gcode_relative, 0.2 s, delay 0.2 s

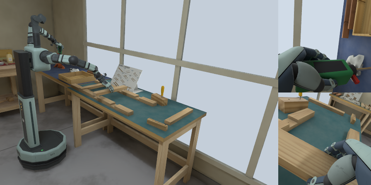R 502 -625 111, 50 -1 -87, -2 -100 0, 52, tips 12 7 105, 17 71 105, 3 72 106, -11 72 102. L 500 467 377, 20 43 -88, -94 35 -4, 36, tips 10 -21 105, 22 -68 106, 4 -70 107, -12 -93 101. Base. Camera -711 -2109 766, 70 63 -33, 68 -73 7

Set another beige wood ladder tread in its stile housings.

T1 G91 G1 X25.7 Y35.3 Z0.5 A1.7 B-0.1 C0.4 S37.0
T2 G91 G1 X-0.4 Y-1.0 Z0.5 A0.0 B0.0 C0.0 S20.9
